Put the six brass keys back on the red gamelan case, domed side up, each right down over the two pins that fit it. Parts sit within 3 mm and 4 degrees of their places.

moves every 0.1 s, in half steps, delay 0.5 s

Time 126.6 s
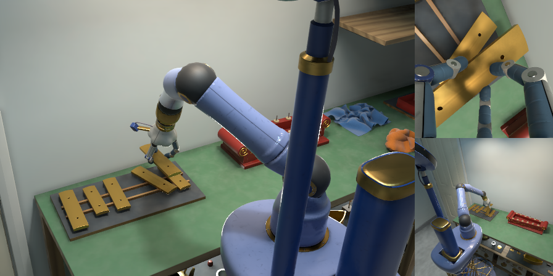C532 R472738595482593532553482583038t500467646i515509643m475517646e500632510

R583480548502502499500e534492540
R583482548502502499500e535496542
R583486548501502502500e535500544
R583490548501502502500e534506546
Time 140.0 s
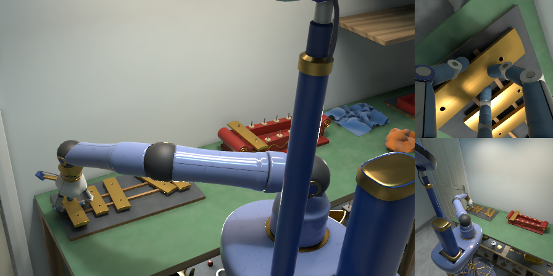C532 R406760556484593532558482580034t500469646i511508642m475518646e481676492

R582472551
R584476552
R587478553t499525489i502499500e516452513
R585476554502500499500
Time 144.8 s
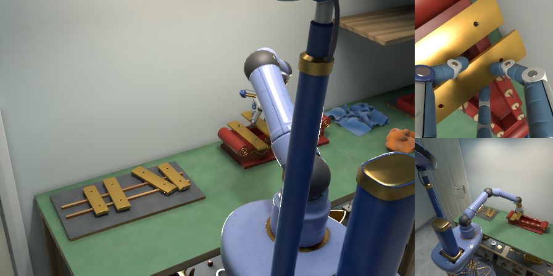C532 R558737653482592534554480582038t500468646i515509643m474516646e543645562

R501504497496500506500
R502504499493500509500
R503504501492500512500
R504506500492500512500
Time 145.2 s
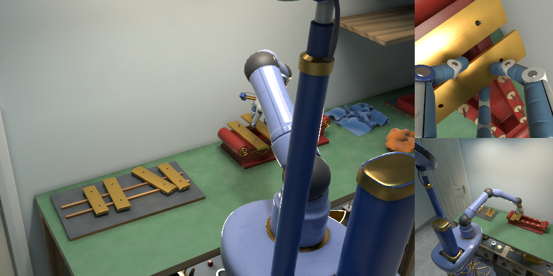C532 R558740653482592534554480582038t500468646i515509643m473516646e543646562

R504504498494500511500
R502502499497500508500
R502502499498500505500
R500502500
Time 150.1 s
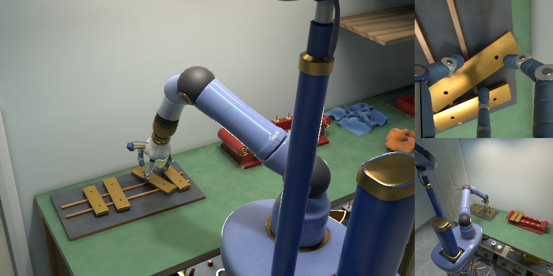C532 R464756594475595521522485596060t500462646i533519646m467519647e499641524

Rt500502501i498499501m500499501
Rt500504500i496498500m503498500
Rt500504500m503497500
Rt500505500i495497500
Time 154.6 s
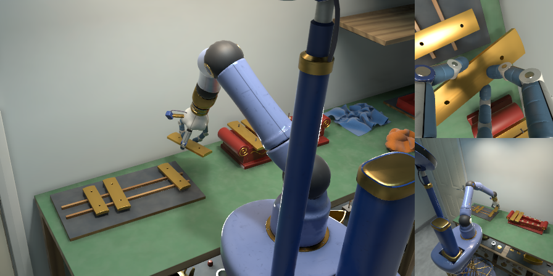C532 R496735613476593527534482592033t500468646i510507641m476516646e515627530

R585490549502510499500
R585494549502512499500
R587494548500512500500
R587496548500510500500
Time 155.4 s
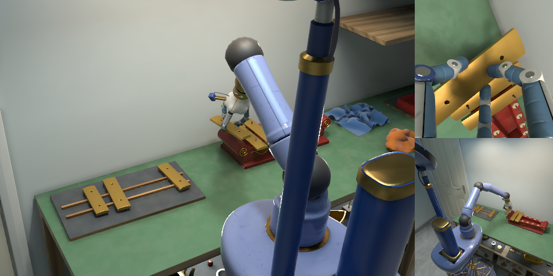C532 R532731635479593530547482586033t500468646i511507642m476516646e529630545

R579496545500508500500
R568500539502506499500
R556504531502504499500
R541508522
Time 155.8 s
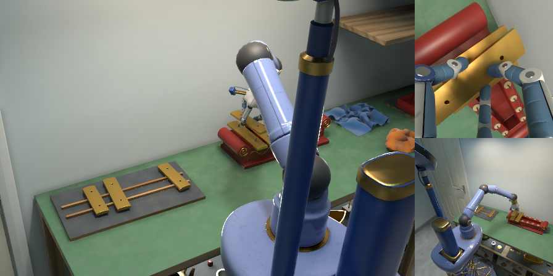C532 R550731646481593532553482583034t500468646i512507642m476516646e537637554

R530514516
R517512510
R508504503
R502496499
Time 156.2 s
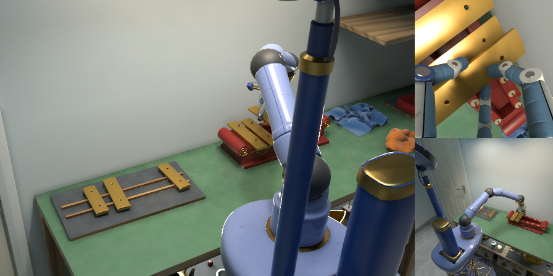C532 R566732655483593532557482581034t500468646i512507642m476516646e547644562

hold
hold
hold
hold
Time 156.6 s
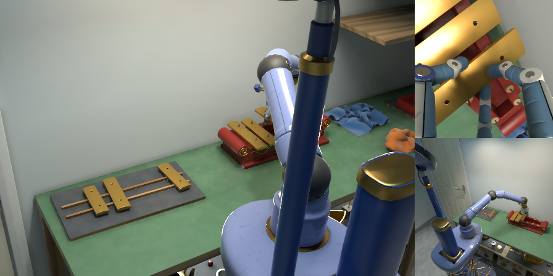C532 R572735658483593533557482580034t500468646i512507642m476516646e553650566

Ri502500500m520474485
R499494498
hold
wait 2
R501504497
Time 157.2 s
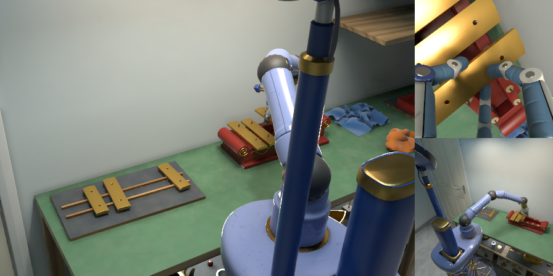C532 R572735658483593533557482580034t500468646i512507642m476516646e553650566

R501510497
R501512497i489494493m520477486
R500510500t499522491i496499498m519475486
R499506498i491495494m520477486
Ri496498498
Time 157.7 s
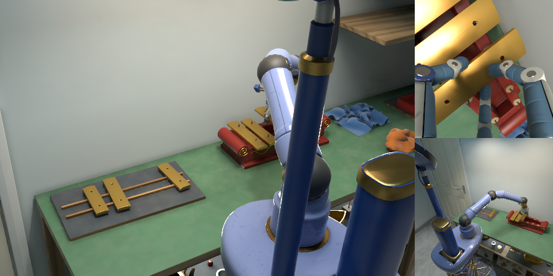C532 R571735658483593533557482580035t500468646i513507642m476516646e553650566

hold
hold
R502496499
R502500499
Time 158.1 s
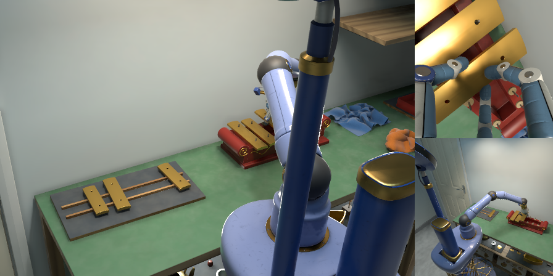C532 R572738658483593533557482580030t500468646i507504638m476517646e553651567

R502504499497500499500
R500506500
R500506500497500503500
R502506499497500508500
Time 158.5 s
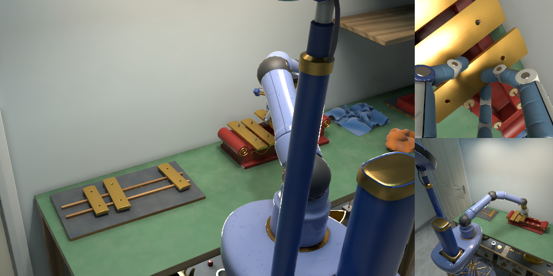C532 R571739658483593533557482580027t500468646i504502636m477517646e553651567

R504506498494500511500
R504506498492500512500
R503504501492500512500
R503504501494500511500
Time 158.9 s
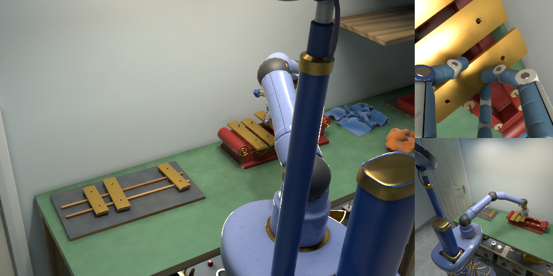C532 R572740658483593532557483580027t500468646i504502636m477517646e553653567

R504502498497500508500
R501504497498500505500
R502502499
R502500499
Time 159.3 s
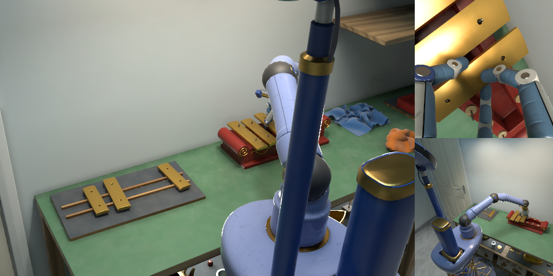C532 R572743658477593528558490581027t500468646i504502636m477517646e558656569

hold
hold
R502502499t500514495m515486492
R503500501t500503499m503496499
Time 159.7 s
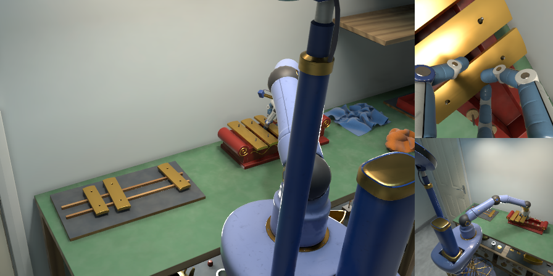C532 R572744658471592525559496581027t500468646i504502636m477517646e562660570

R503498501t500499500i501500500m499500500
R503494501t500499500i502501500
R502486499t500499500m498501500e493496499
R499476498t500501500i501501500m500499500
R492458497t500496500i508505504m496501500
R485444489t500493500i520512508m493502500
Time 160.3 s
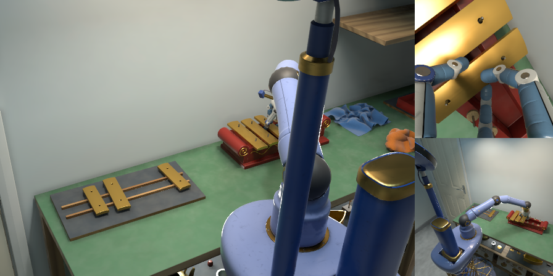C532 R572745658470592525559497581028t500468646i504502636m477518646e562661571

R456452473t500495500i523513508m493501500
R425472455t500499500i519511506
R408486445501500497500i512507503
R405492442i506504502m499500500e420442453
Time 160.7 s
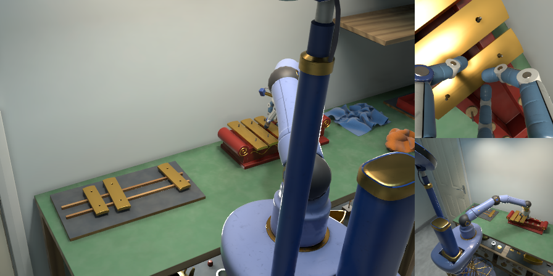C532 R572743659471592525559497581031t500467646i505503636m475518646e562660570

R404494440499500498500i503502501e424452451
R404496440498500496500i502501501
R404498440500500496500
R404498440
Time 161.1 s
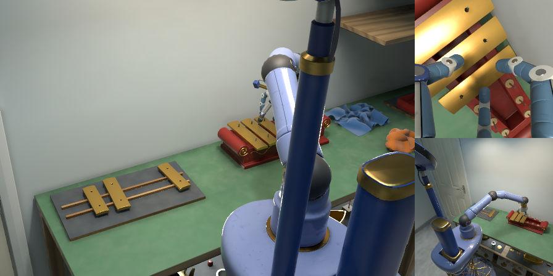C532 R566733655471592525559496581052t500461646i523513644m469519646e553648565

R402498441499500498500
R403498443500502496500e444478443
R404498440e443482441
R404498440500500496500
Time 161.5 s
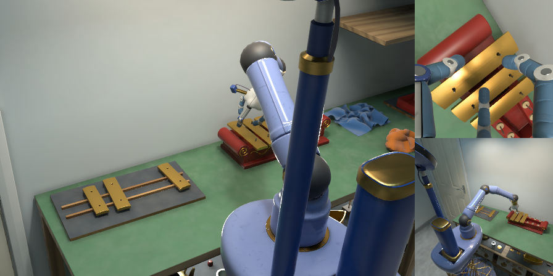C532 R546732642472592527559494581058t500462646i532518646m468519646e538636554

R405502442
R405506442500500496500
R404512440
R404518440501500497500
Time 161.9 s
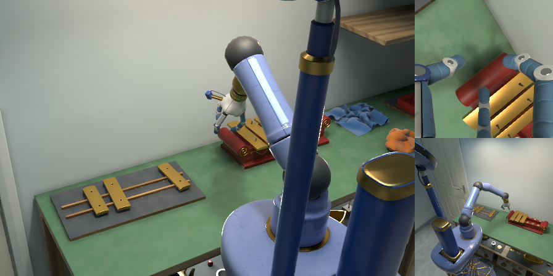C532 R523731628475593528559491580059t500462646i532519647m468519646e526629542

R407522441501500497500e447518446
R405522444501500497500e444524443
R405522442500502496500e449528443
R407522441500502496500e451530444
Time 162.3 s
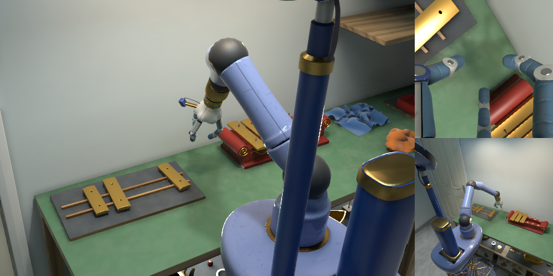C532 R502732615478593529559489580059t500462646i533519647m468519646e516626530

R404522440501500497500e453534444
R405522442503500497500e455538443
R407522441e457544444
R407522441e461548447
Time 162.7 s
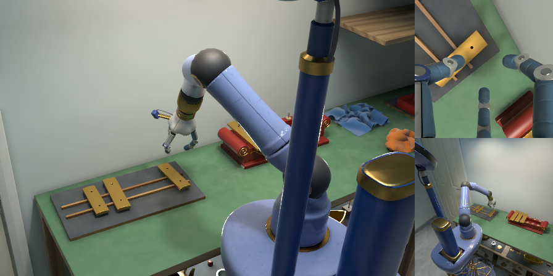C532 R484735604480593530559487580059t500462646i533519647m468519646e506629518

R409526442502500499500
R416530448501500497500
R436536459
R460536476
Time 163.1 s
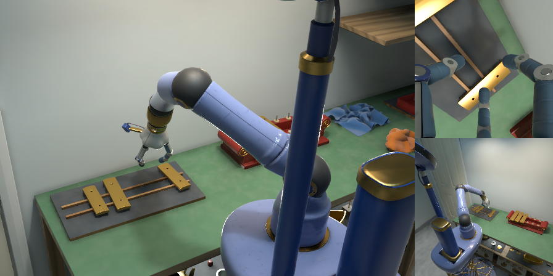C532 R464740592483594531559485579059t500462646i533519647m468519646e495637506

R480522489
R494508496
hold
hold
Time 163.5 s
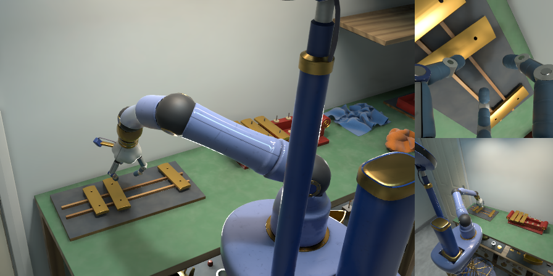C532 R442746578485594532559482579059t500462646i533519647m468519646e488648496

hold
hold
R501500502
hold
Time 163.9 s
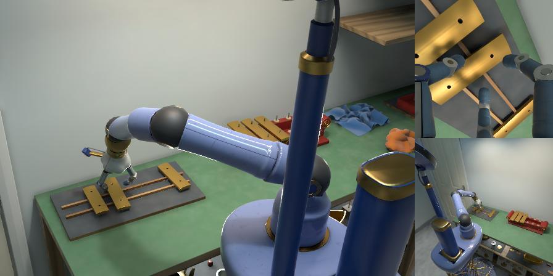C532 R437751575485594532559482579059t500462646i533519647m468519646e485654494

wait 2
R501514502
R501528502
R501534502
R501530502
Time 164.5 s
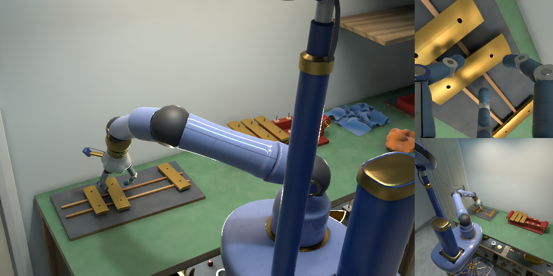C532 R437751575485594532559483579059t500462646i533519647m468519646e485653494

R500526500
R500520500
R500512500
hold
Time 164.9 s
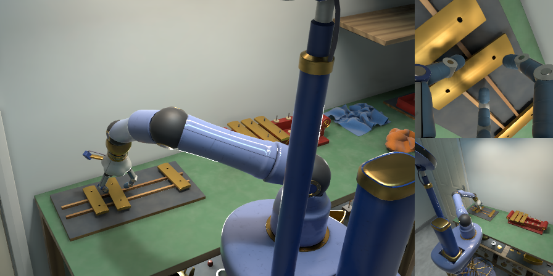C532 R437755575485594532559483579059t500462646i533519647m468519646e485655495

hold
Rt500502500i497499500m502498500
Rt500504500i495497500m504497500
Rt500504500
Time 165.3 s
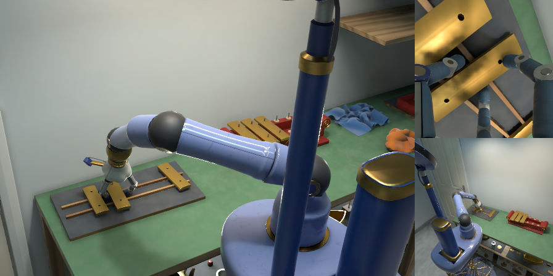C532 R437760575485594532559483579059t500462646i533519647m468519646e484658497

Rt500504500i495497500m504498500
Rt500500501i498499499m501500500
Rt500507498i489494496m509495497
Rt500515495i480488492m518489493
Rt500519492i476486489m523486489
Rt500518493i483490493
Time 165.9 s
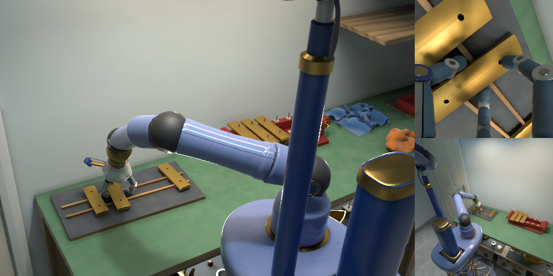C532 R437761575485593532559483579053t500466646i530518647m471517646e484659497

Rt500521492i492495498m523482488
R501500502i501500503m522479487
Ri502501504m522478487
Rt500519493m519478488
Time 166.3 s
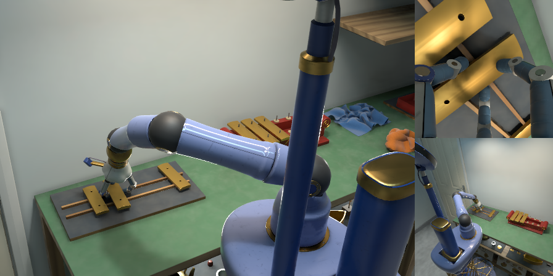C532 R437761575485593532559483579040t500468646i520512643m475516646e484658497

Rm518477488
Rm518475487
R501500502
R501494502t499520492i503503503m518474486
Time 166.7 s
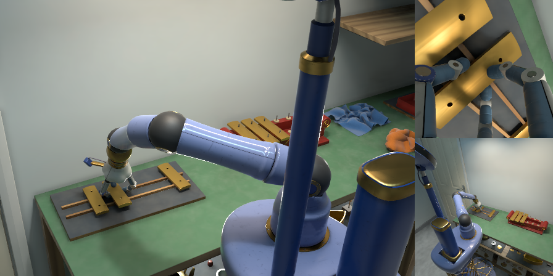C532 R437760575485593532559483579032t500470645i511507640m477518646e484658496

R500484500t499520492i504504504m517474486
R500470500
R503460501
R516448508t499521492i501500500
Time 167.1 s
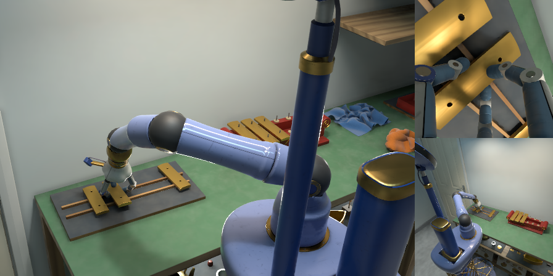C532 R437760575485593532559483579032t500469646i511506640m476517646e484658496

R534444519e514462498
R554450532500500500500e518458512
R570460543t499521491i502500500m519476486
R581468549
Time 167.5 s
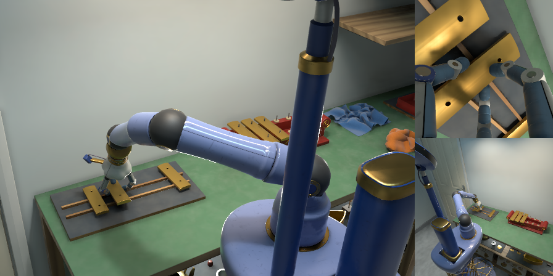C532 R437757575485593532559482579036t500469646i514509644m475516646e485657496

R586474551
R586478551502498499500
R584478552
R586476551
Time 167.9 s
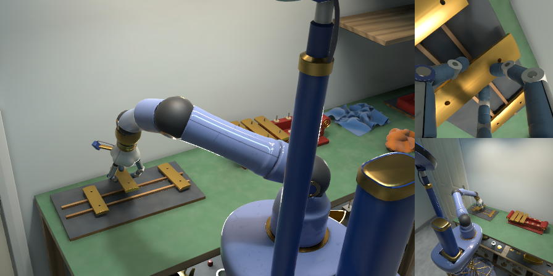C532 R445747580484593532559482579036t500469646i514510643m475515646e488649496

R586476551500500500500t499521491i501500501e535472544
R586476551
R586476551
R586476551500498500500
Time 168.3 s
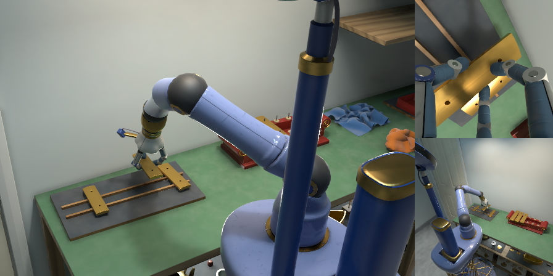C532 R463742591484593533558482579037t500469646i516510643m475515646e494638506

R586476551502498499500
R586476551
R586478551
R586480551500498500500e537496543
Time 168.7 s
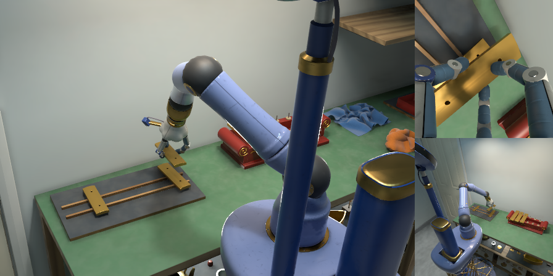C532 R481738603484593533558482579037t500469646i517510644m475515646e503631516

R586482551
R588486550
R589488552502500499500t499521491i499499500
R589492552503498501500
